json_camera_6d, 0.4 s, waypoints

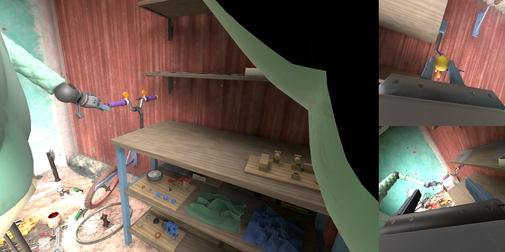R 229 -281 525, -73 -15 67, 65 14 74, 110. L -463 -94 976, 40 26 88, -90 -7 43, 32. Base. Camera 1183, 3 -96 -29
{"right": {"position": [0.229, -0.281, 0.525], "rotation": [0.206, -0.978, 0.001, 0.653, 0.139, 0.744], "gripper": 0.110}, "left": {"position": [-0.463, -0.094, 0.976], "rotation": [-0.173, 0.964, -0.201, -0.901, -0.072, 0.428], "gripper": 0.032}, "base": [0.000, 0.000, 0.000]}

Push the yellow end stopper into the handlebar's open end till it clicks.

{"right": {"position": [0.229, -0.281, 0.525], "rotation": [0.207, -0.978, 0.000, 0.653, 0.138, 0.745], "gripper": 0.110}, "left": {"position": [-0.497, -0.102, 0.989], "rotation": [-0.250, 0.958, -0.140, -0.870, -0.159, 0.467], "gripper": 0.023}, "base": [0.000, 0.000, 0.000]}
